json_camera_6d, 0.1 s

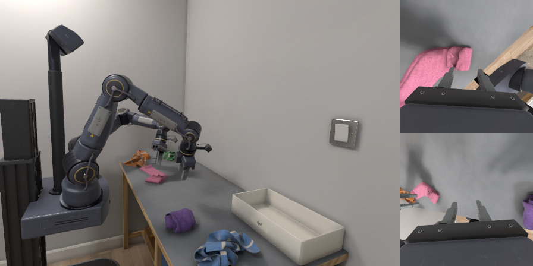R -76 176 1006, -20 80 56, 30 59 -75, 44. L -247 170 1314, -14 95 -27, -22 -29 -93, 55. Base. Camera 1231, 4 -99 -14
{"right": {"position": [-0.076, 0.176, 1.006], "rotation": [0.931, -0.018, 0.363, 0.302, 0.594, -0.745], "gripper": 0.044}, "left": {"position": [-0.247, 0.170, 1.314], "rotation": [0.965, 0.071, -0.254, -0.223, -0.291, -0.930], "gripper": 0.055}, "base": [0.000, 0.000, 0.000]}

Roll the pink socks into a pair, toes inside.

{"right": {"position": [-0.076, 0.175, 1.007], "rotation": [0.932, -0.018, 0.363, 0.302, 0.595, -0.745], "gripper": 0.044}, "left": {"position": [-0.249, 0.172, 1.307], "rotation": [0.964, 0.074, -0.254, -0.240, -0.160, -0.958], "gripper": 0.055}, "base": [0.000, 0.000, 0.000]}
